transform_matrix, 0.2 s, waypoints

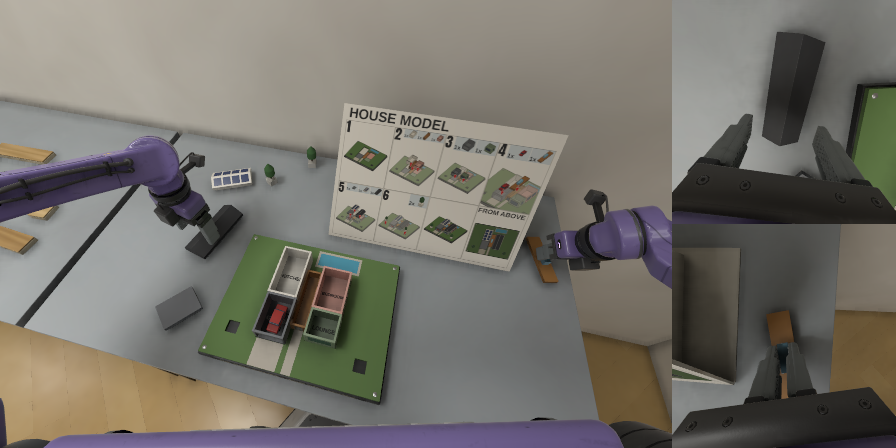R 451 -480 835, 36 -1 -93, -4 -100 0, 13. L 517 298 861, 0 0 -100, -48 -88 0, 76. Base. Head -1 55. Camera 122 -2 1434, 57 -1 -82, -3 -100 0
right matrix: 0.933 -0.041 0.357 0.451 -0.040 -0.999 -0.010 -0.480 0.357 -0.005 -0.934 0.835; gripper: 0.013
left matrix: 0.877 -0.481 0.001 0.517 -0.481 -0.877 0.005 0.298 -0.001 -0.005 -1.000 0.861; gripper: 0.076
base: 0.000 0.000 0.000
head: -0.025 0.959

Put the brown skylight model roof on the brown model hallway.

right matrix: 0.933 -0.041 0.357 0.449 -0.040 -0.999 -0.010 -0.479 0.357 -0.005 -0.934 0.842; gripper: 0.008
